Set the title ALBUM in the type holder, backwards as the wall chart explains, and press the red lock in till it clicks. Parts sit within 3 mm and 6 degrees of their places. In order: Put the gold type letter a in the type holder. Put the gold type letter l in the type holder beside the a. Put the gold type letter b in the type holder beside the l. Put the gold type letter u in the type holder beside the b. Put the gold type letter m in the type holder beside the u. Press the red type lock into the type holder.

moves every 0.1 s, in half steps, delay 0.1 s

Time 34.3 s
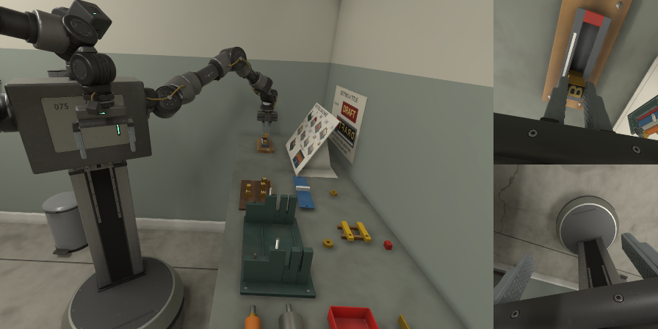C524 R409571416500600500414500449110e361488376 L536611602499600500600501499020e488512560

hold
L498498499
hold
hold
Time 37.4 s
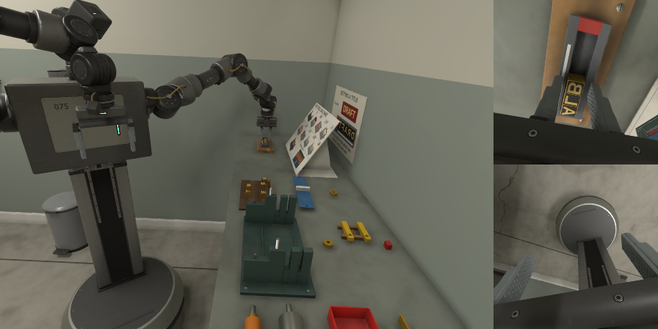C524 R409571416500600500414500449110e361488376 L536617604500600500600500496033e490518562

L493442439
L493462411500496500500e484434470
L492484391499494502500
L489498384499494502500
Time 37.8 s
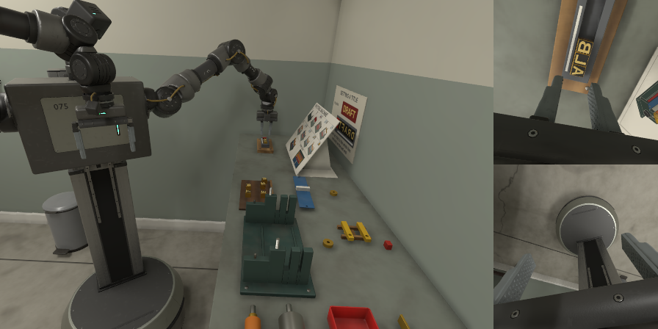C524 R409571416500600500414500449110e361488377 L535608590500600501600500498033e487505556

L489500384500494500500
L489500384498494499500
L489498384
L489498381499494502500
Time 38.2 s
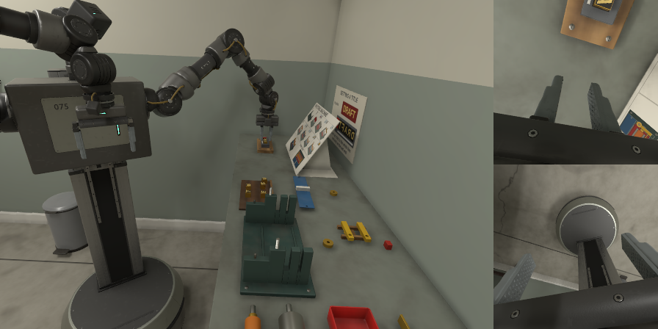C524 R409571416500600500414500449110e361488377 L533608566500600501600500502033e485496550

L490500382499494502500
L490500382500494500500
L489500384498494499500
L489500384497494501500
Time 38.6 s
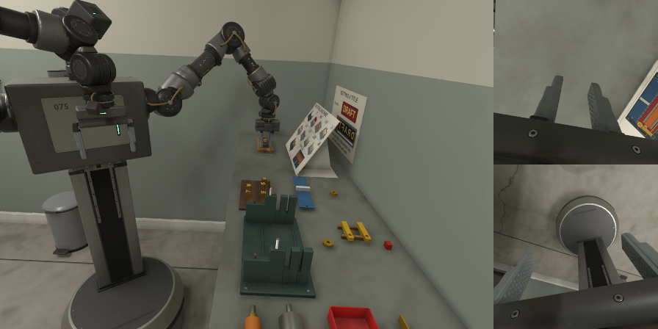C524 R409571416500600500414500449110e361488377 L531608542500600501600500506033e486491543

L489500384499494502500
L489500381500496500500
L489502381500496500500
L489504384498494499500
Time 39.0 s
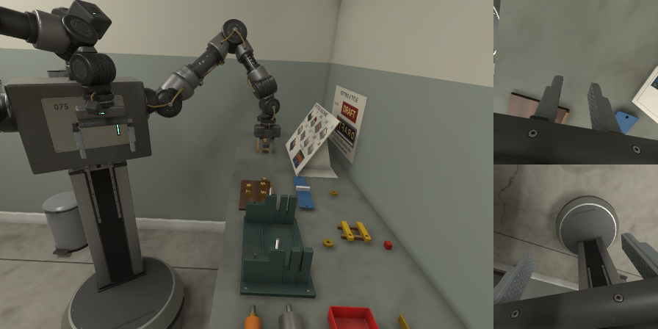C524 R409571416500600500414500449110e361488377 L528608518500600501600500510033e490490536

L490510387497494501500
L490522390499494502500
L491534400500496500500
L495544429500496500500
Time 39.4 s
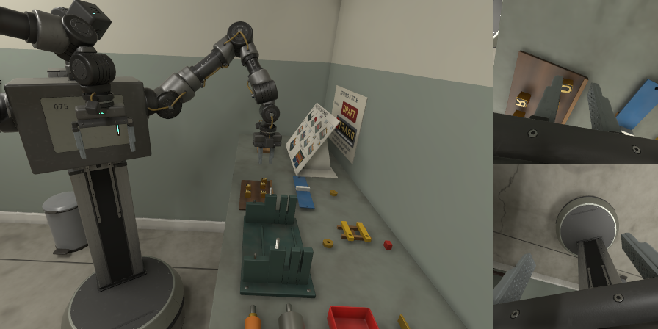C524 R409571416500600500414500449110e361488377 L526611495500600501599500514033e497493527

L499542463
L498528489
hold
hold
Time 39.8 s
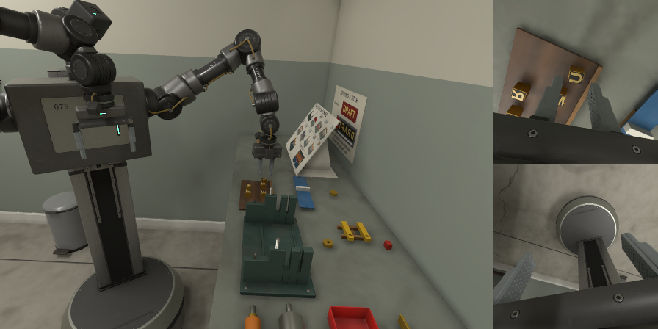C524 R409571416500600500414500449110e361488377 L526619488500600501599500516033e504499520

hold
hold
hold
L501514498
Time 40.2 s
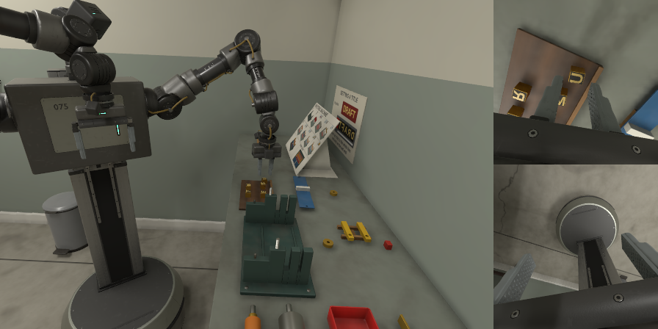C524 R409571416500600500414500449110e361488376 L525618488500600500599500515033e504499521

L501528498
L500536500
L502532501
L500520500
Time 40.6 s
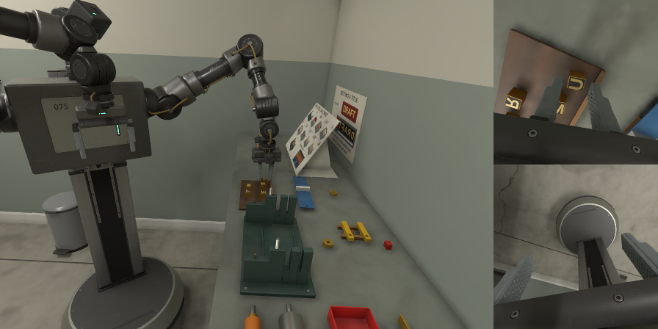C524 R409571416500600500414500449110e361488376 L526624488499600501599500515033e507503520

hold
hold
hold
hold
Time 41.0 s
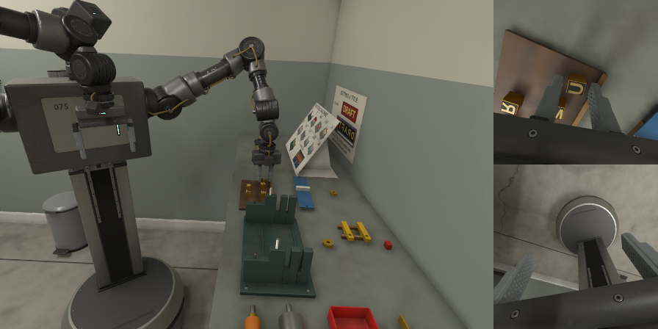C524 R409571416500600500414500449110e361488376 L526626488500600500599500515033e508505520

L500500500500498500467
hold
hold
hold
hold
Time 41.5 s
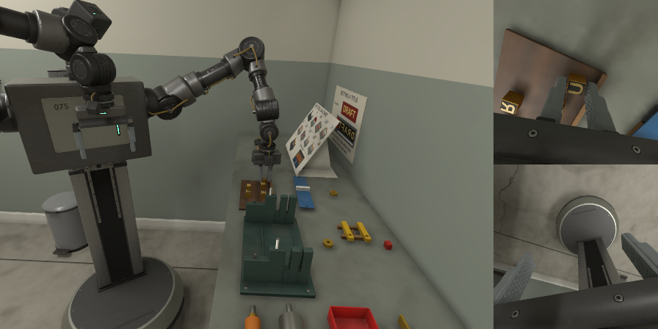C524 R409571416500600500414500449110e361488376 L526626488500600500599500516021e508505520

hold
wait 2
L500468500
L501436503
L500424517500488500500
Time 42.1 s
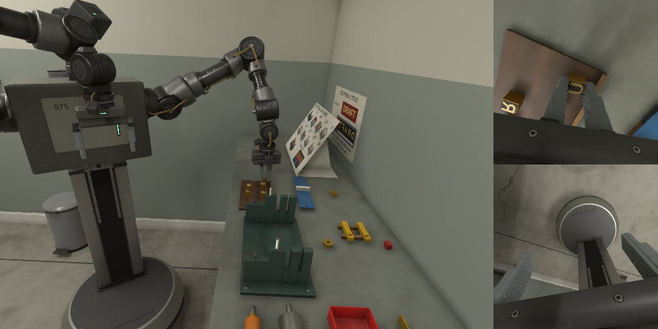C524 R409571416500600500414500449110e361488376 L526624488500600500599500516020e507504520

L500436539500474500500
L504452568500452500500e454464546
L509470593500436500500e455476556
L510482606500426500500e458488561
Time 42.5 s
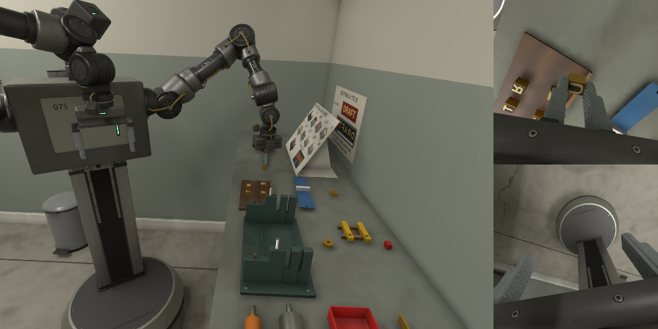C524 R409571416500600500414500449110e361488376 L526611495500600500594500534020e498494527

L510490610500424500500e464496560
L509496612502424501500
L509498612503424499500
L508500609503422499500
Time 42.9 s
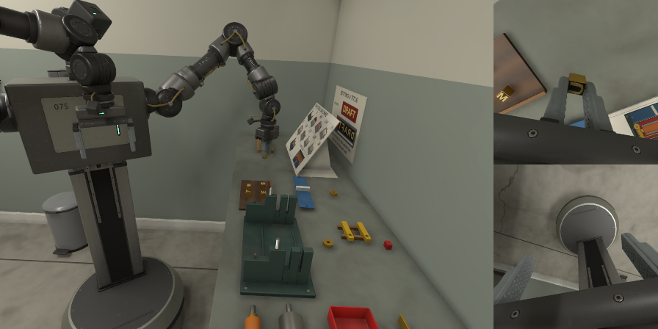C524 R409571416500600500414500449110e361488376 L529608518500600499563501577020e490493540

L510498610501422498500
L508498609500424500500
L509498612500424500500
L508500609502424501500
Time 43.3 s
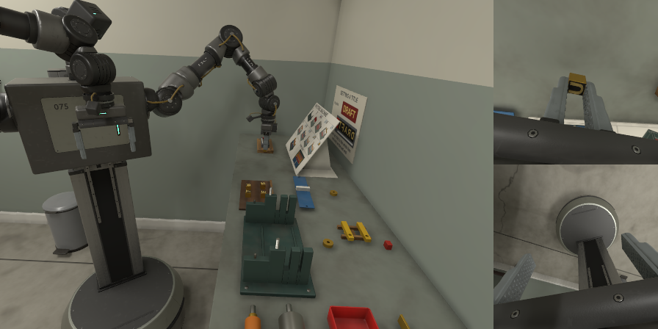C524 R409571416500600500414500449110e361488376 L531608540500600500513500599020e484495550

L509500612502424501500
L510500610503424499500
L510498610501422498500
L507498611501422498500
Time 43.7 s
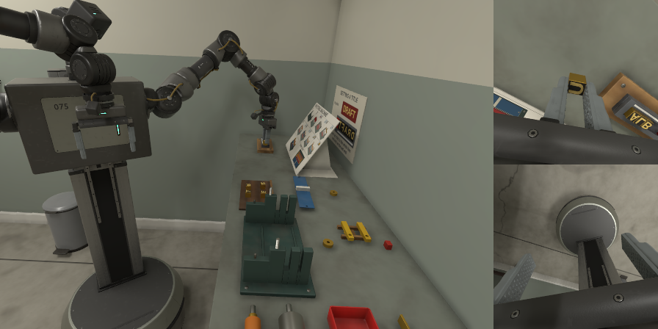C524 R409571416500600500414500449110e361488376 L532608563500600500459500591020e481499557

L507498611500424500500
L508502609502424501500
L510504610502424501500
L509508608503426499500
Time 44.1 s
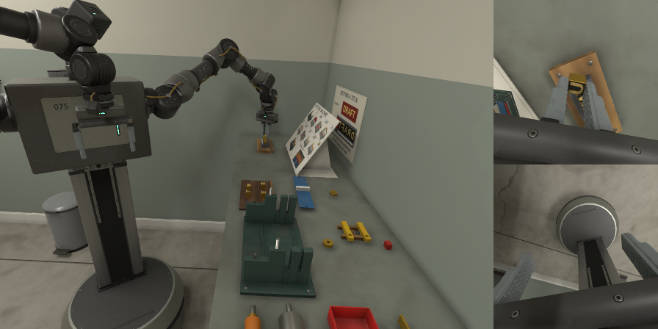C524 R409571416500600500414500449110e361488376 L534608586500600499417500556020e480507564

L508510602503430499500
L507516575501446498500
L505520547500466500500
L503514521502484501500
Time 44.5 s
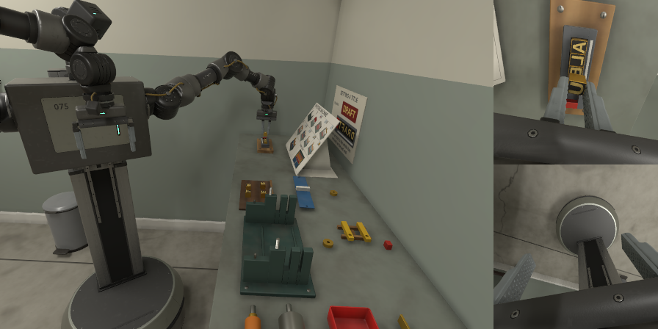C524 R409571416500600500414500449110e361488376 L536611606500600500401500511020e485520567

L500504507
hold
hold
hold
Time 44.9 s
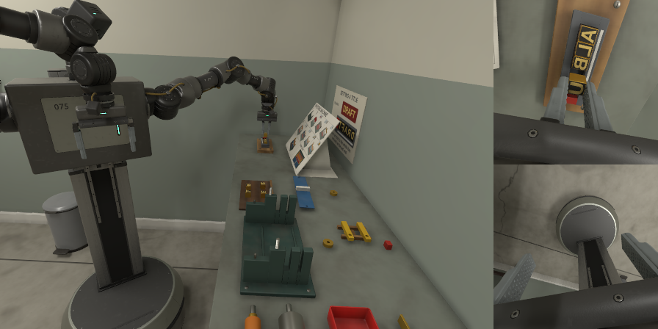C524 R409571416500600500414500449110e361488376 L536612609500600500400499504020e486524567

L498510499
L498518499
L498522499
L500520500
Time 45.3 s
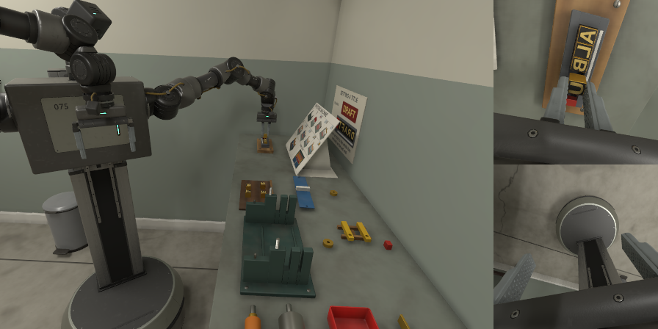C524 R409571416500600500414500449110e361488376 L536614609500600500400500504020e486525567

L498522499
L498520499
L499514497
L498510496
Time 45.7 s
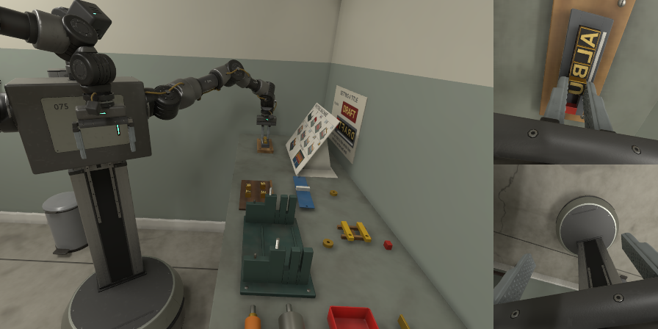C524 R409571416500600500414500449110e361488376 L536619609500600500400500504020e486527568

hold
hold
L498500499500500500513
hold
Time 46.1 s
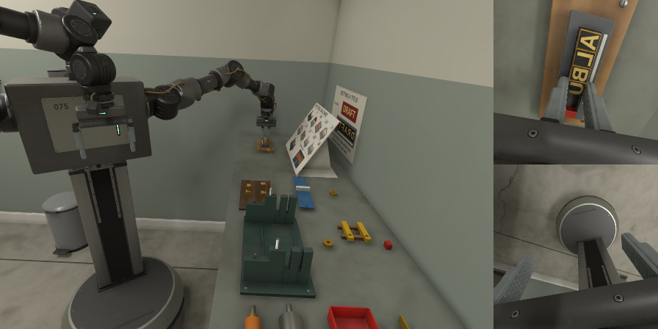C524 R409571416500600500414500449110e361488376 L536620608500600500400500504020e486528569

hold
hold
L500500500
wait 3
L498478499
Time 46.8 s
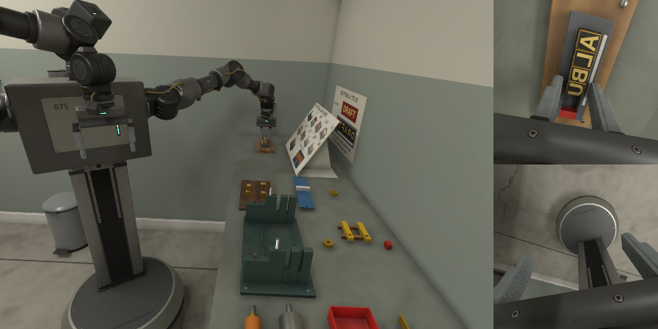C524 R409571416500600500414500449110e361488376 L536620608500600500400500504033e486528569

L499456494500502500500
L497440476500508500500
L494442448500514500500
L491460421500522500500
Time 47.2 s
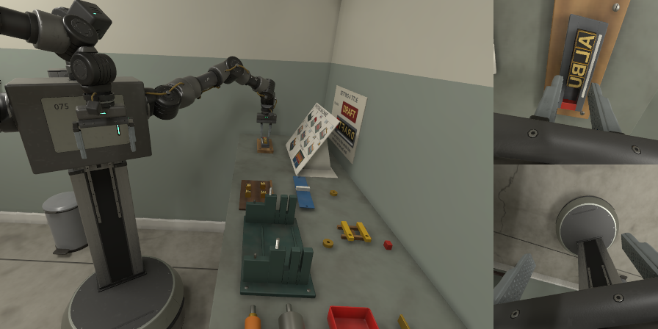C524 R409571416500600500414500449110e361488377 L536613607500600500400500507033e485522568

L489482398497530501500
L488498390497534501500
L489500388500534500500
L489500391500532500500
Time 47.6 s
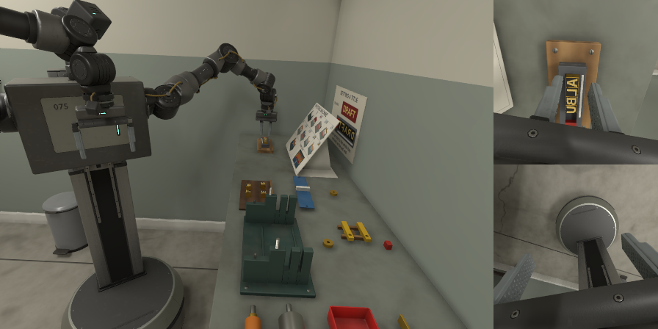C524 R409571416500600500414500449110e361488377 L534608588500600500403500526033e479510566

L489500388499532502500
L489500388497534501500
L489500388497534501500
L489500391500532500500
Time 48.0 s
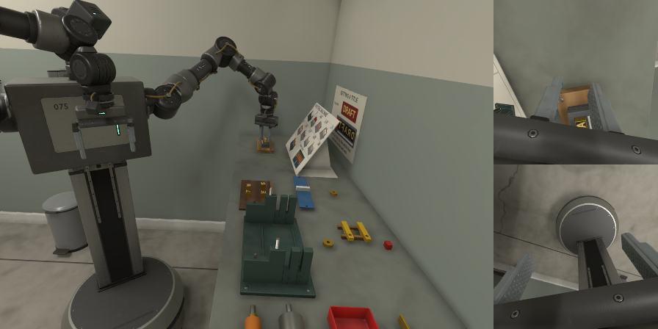C524 R409571416500600500414500449110e361488377 L532608565500600501412500548033e478504564

L490500390500532500500
L489500388500532500500
L489500388497534501500
L489500388497534501500
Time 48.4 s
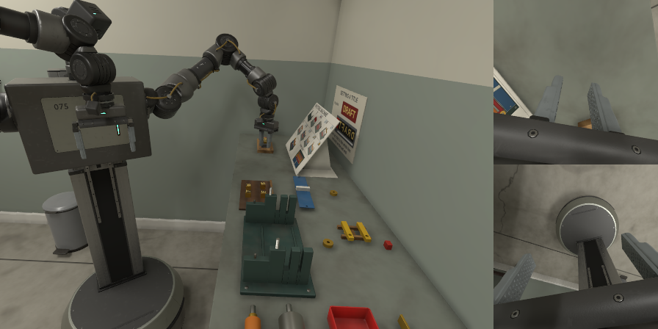C524 R409571416500600500414500449110e361488377 L529608542500600501425499567033e481502559

L489500388499532502500
L488500390500532500500
L489500388500532500500
L490500390500534500500
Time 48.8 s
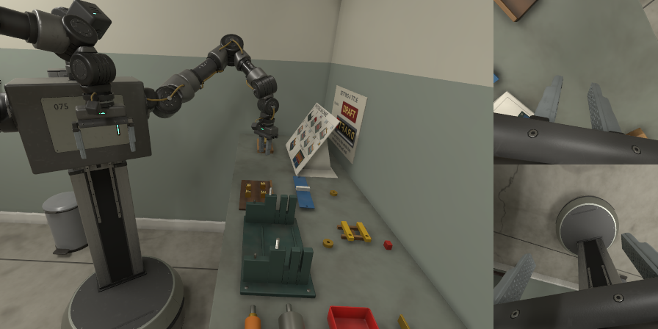C524 R409571416500600500414500449110e361488377 L527608520500600501443499582033e488502552

L489502391499534502500
L488506390497532501500
L489512391498532499500
L490524397500530500500
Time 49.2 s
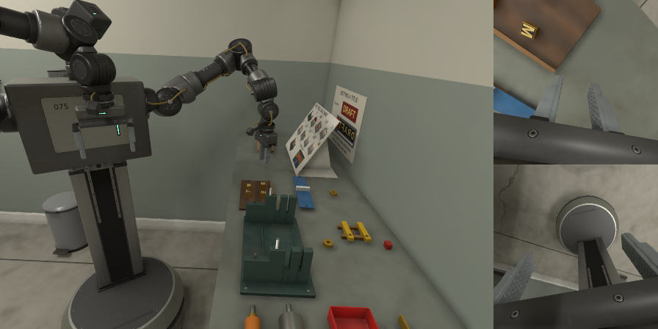C524 R409571416500600500414500449110e361488377 L525609497500600501464499593033e499507543

L491536407499528502500
L493542435497518501500
L496540466498510499500
L498522489
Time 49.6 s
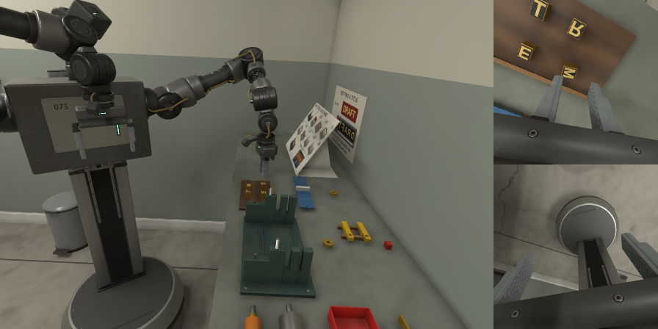C524 R409571415500600500414500449110e361488377 L523616479499600501482499598033e509514529

hold
hold
L500500500
hold
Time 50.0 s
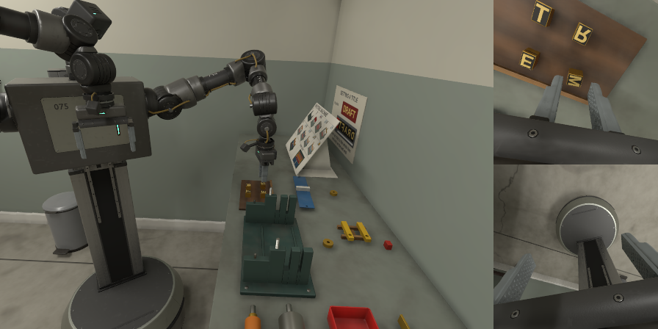C524 R409571416500600500414500449110e361488377 L523618477500600501484499599033e511516528

hold
L500514500
L500528500
L503536499500502500500
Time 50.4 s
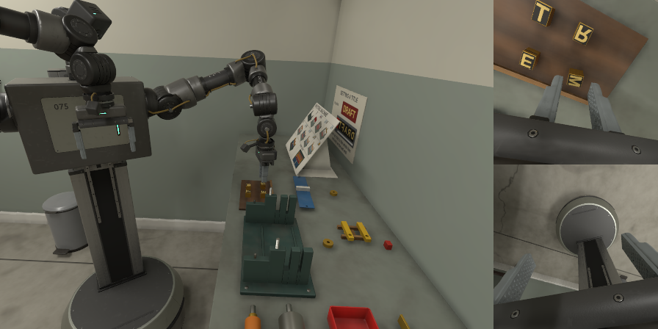C524 R409571416500600500414500449110e361488376 L523620477500600500484500599033e511517528

L503532499
L500520500
hold
hold
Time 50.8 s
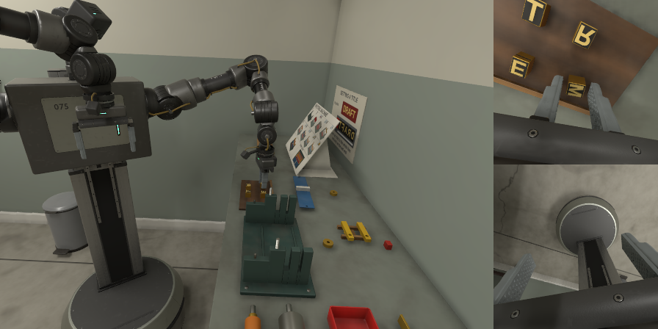C524 R409571416500600500414500449110e361488376 L523626477500600501485499599033e513521526

hold
hold
L500500500500500500467
hold
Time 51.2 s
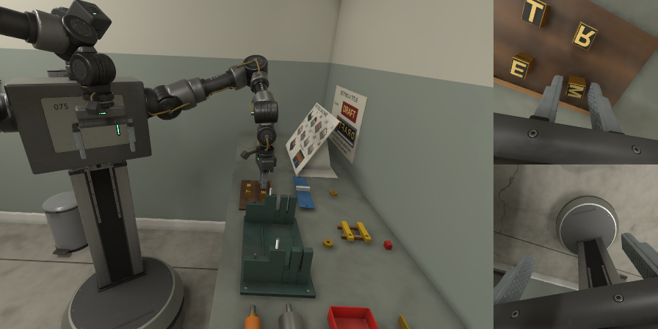C524 R409571416500600500414500449110e361488376 L523626477500600500485500599033e513521526

hold
hold
hold
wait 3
L500466500
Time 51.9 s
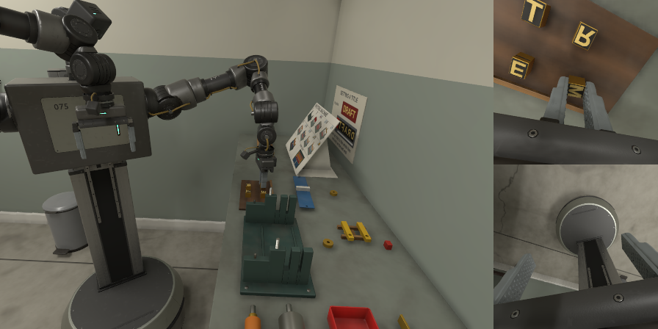C524 R409571416500600500414500449110e361488376 L523626477500600500485500599020e513521526

L499436504
L499424519500506500500
L502434540500514500500
L506452569500526500500
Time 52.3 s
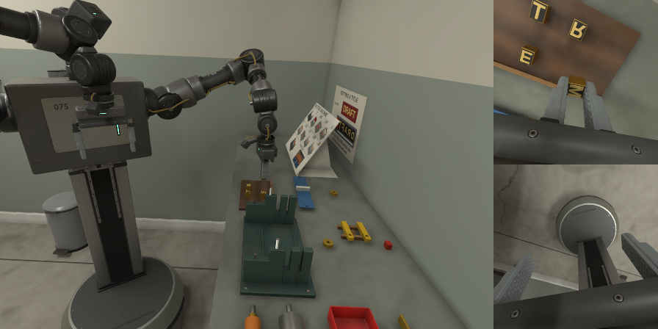C524 R409571416500600500414500449110e361488376 L523614480500600500487500599020e509515530

L510468592500534500500e448464562
L510484603502538501500
L510490606502540501500
L507494604500540500500
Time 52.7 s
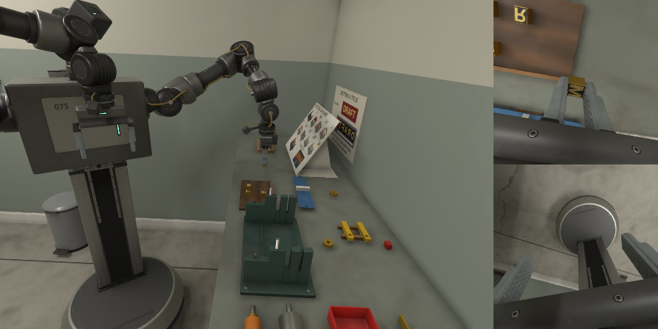C524 R409571416500600500414500449110e361488376 L525609498500600500511500599020e499508543

L509496605501540498500
L510498603501538498500
L510500603500538500500
L511500604500538500500
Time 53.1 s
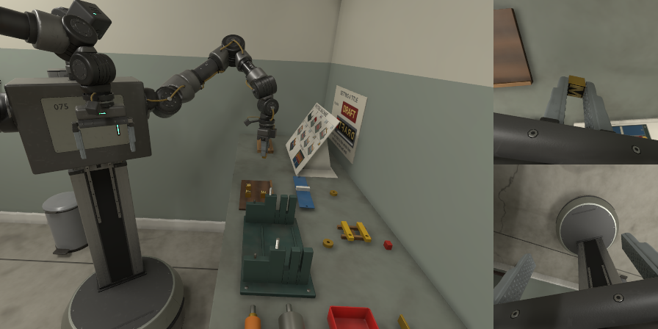C524 R409571416500600500414500449110e361488376 L527608519500600500538500593020e489503552

L509498605502540501500
L509498605503540499500
L510498603501540498500
L510498603500538500500
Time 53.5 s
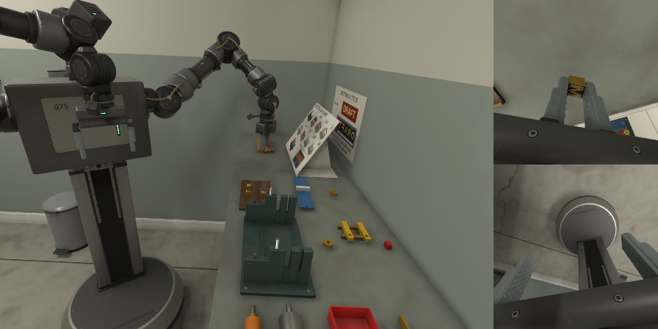C524 R409571416500600500414500449110e361488376 L529608541500600500562500578020e482500556

L510498603500538500500
L510500603501540498500
L510500603501540498500
L510498603500538500500
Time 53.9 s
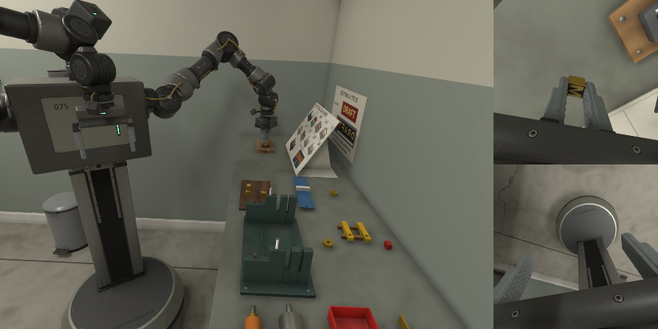C524 R409571416500600500414500449110e361488376 L531608562500600500581500558020e479499559

L510498603500538500500
L510500603501540498500
L510500603503540499500
L508502602503538499500
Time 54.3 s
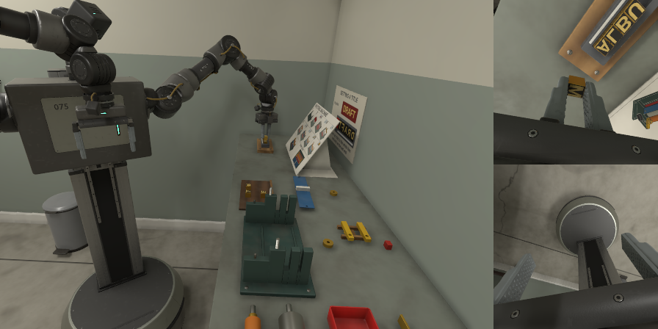C524 R409571416500600500414500449110e361488376 L534608583500600499594500533020e481503560

L508502602500538500500
L509506600500538500500
L510512596501536498500
L507520575501528498500
